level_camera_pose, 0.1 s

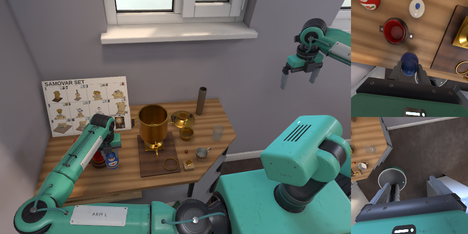R 514 516 734, 18 98 -1, 97 -18 17, 110. L -246 855 596, 0 100 1, 97 -1 23, 41. Base. Camera 1786, 4 71 71, 100 -5 0
R629629433518598499597482517110 L439714399500600501597499523041 B500500500

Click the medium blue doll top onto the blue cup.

L430708406499600500597501523032
